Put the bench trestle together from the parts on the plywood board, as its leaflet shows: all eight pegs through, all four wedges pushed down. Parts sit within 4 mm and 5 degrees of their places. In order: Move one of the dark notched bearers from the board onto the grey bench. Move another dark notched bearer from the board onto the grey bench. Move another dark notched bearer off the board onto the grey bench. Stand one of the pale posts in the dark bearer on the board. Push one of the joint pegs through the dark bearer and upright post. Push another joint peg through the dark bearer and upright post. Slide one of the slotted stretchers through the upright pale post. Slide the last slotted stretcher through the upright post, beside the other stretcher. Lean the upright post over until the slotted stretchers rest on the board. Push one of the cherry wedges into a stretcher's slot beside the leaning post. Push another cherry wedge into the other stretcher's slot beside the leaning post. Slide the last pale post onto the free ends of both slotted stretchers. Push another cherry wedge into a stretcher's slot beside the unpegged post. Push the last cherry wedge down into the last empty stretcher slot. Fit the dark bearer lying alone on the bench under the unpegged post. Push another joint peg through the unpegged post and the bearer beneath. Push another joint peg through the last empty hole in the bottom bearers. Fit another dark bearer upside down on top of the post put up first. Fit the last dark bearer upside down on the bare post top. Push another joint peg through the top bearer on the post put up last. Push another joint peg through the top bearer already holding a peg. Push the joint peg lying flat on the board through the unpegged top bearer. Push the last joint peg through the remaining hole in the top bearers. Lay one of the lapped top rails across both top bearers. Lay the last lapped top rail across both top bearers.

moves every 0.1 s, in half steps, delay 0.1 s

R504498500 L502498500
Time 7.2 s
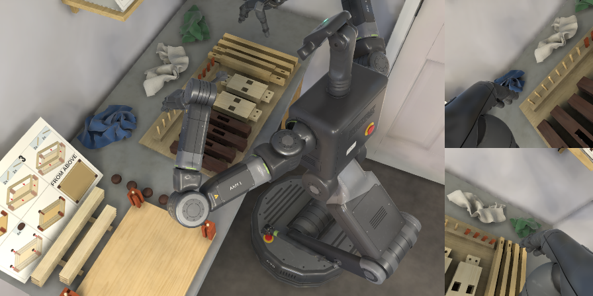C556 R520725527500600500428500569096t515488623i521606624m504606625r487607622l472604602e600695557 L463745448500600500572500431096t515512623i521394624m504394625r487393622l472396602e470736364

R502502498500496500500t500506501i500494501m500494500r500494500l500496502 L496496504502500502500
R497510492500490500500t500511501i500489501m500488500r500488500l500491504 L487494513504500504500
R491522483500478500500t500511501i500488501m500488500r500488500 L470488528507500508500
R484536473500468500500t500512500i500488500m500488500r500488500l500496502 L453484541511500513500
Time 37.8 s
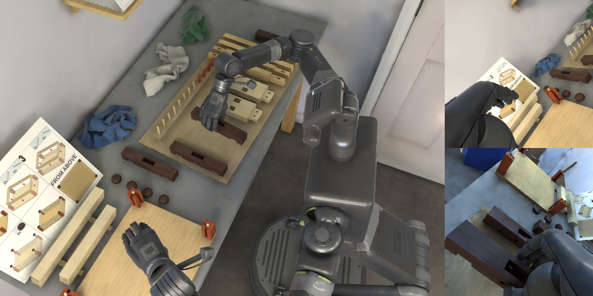C556 R487782466500600500450500413030t516523624i520569625m504568625r488568621l472566609e563747526 L447740339480594528554535423096t515512623i521394624m504394625r487393622l472396602e522740264

hold
hold
R502492500 L504492500
R502480500e500498496 L506478500e500488502
R504460500t498523493l500499500e499494490 L506460500500500502500e498476502
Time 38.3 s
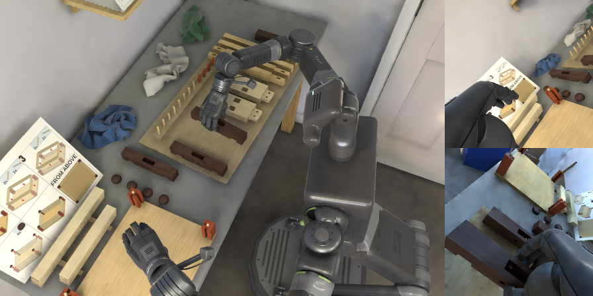C556 R487781466500600500450500413030t516523624i520569625m504568625r488568621l472566609e562747526 L448739339480594528554535423096t515512623i521394624m504394625r487393622l472396602e522739264

R504444500e499488486 L506446500e494468506
R504438500e495482484 L506440500e487468511
R502446500e497478486 L502444500e489468511
R500452500e497476486 L500452502e491468509
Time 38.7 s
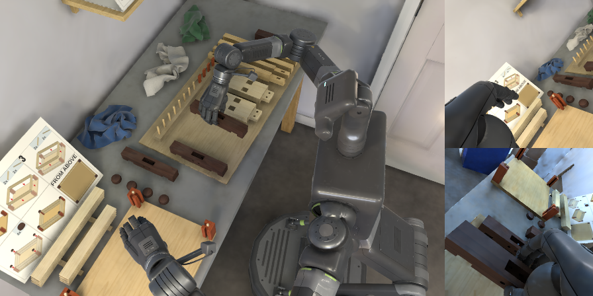C556 R488770466500600500450500413030t516523624i520569625m504568625r488568621l472566609e562744523 L448728338479594528554535423096t515512623i521394624m504394625r487393622l472396602e521733266

R500456502e499474488 L500458502e495468508
R500456502e499474488 L500458502e495470508
R502458500e499476488 L500458500e493472509
R502460500e497482486 L500458500e491476511
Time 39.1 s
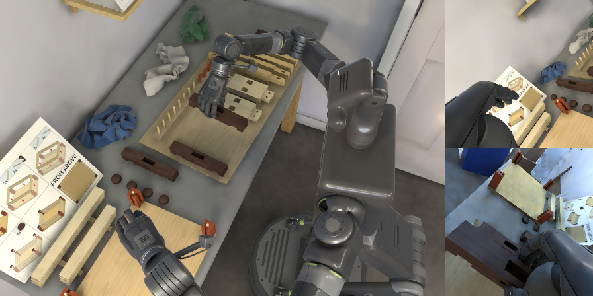C556 R487762466500600500450500413030t515523624i520569625m504568625r488568621l472566609e562739521 L448720339479594528554535423096t515512623i521394624m504394625r487393622l472396602e519727267

R500466500e497486484 L500466502e493480511
Re499494484 L500482502500500498500e497488508
Le496494506
Rt498522494i500486496r500499500
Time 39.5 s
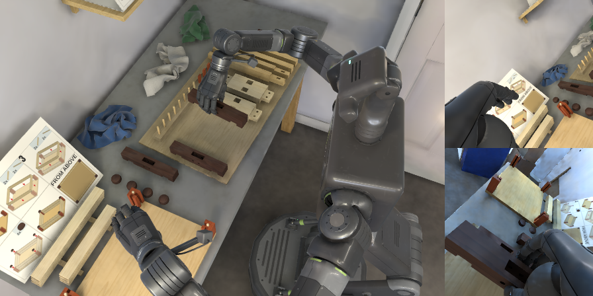C556 R487758466500600500450500413030t515523624i520569625m504568625r488568621l472566609e562737518 L448716339480594528554534423096t515512623i521394624m504394625r487393622l472396602e519724269

hold
hold
L502496502
R502498496 L504500500500502502500
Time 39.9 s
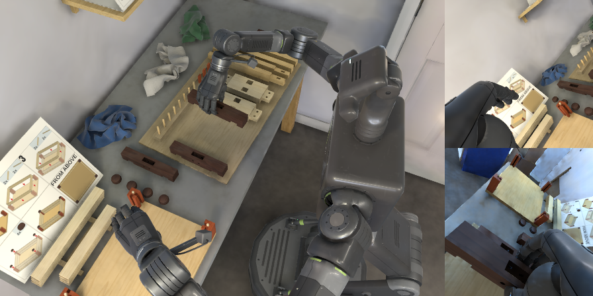C556 R487758466500600500450500413030t515523624i521568625m504568625r487568621l472566609e562737518 L447716339480594528554534423096t515512623i521394624m504394625r487393622l472396602e518725269

R499506484500498500500 L510508497500508502500
R496516464 L520520495500516504500
R490530435 L533538490501528508500
R484542409500498500500 L547554487503540512500
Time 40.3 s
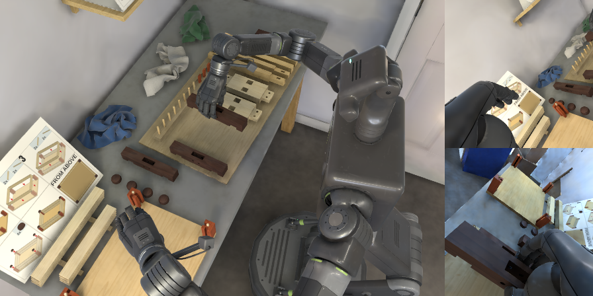C556 R486761459500600500451500413030t515523624i521568625m504568625r487568621l472566609e558740516 L451720338481593530545536418096t515512623i521394624m504394625r487393622l472396602e523725266

R480552389 L557568482503550514500
R480558381500498500500 L559572482503552514500
R479560375500498500500 L557570484503552514500
R478560377 L549558487503544512500
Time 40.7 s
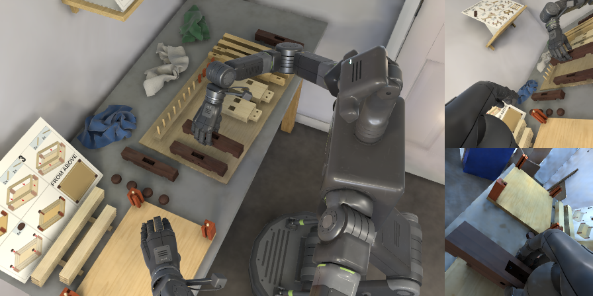C556 R482773436501600500452501412030t515523624i521568625m504568625r487568621l472566609e547748506 L462734335483591538512540409096t515512623i521394624m504394625r487393622l472396602e535719260

R478560379500496502500 L536542492503534508500
R480562385 L524524494500520504500
R484562405 L514510499500510502500
R487562429
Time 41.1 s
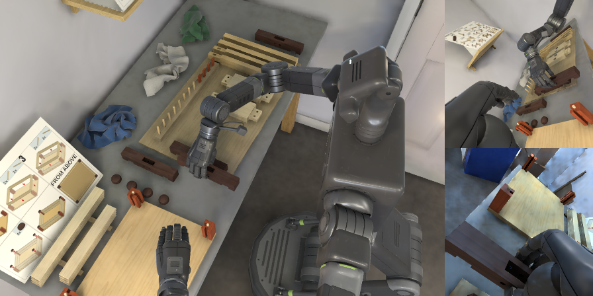C556 R478785414501600501454501411030t515523624i521568625m504568625r487568621l472566609e537755492 L466740333486590542495541409096t515512623i521394624m504394625r487393622l472396602e538712259

R493558458 L504498504
R499552480
R500538494
R502528500
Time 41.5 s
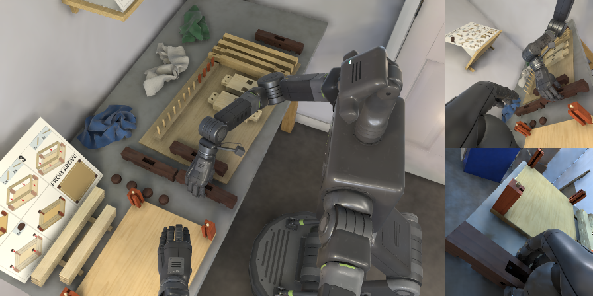C556 R476796408500600501454501411030t515523624i521568625m504568625r487568621l472566609e537760486 L467740333486590542495541409096t515512623i521394624m504394625r487393622l472396602e538712259

R502516502498498500500
R502508502
hold
hold
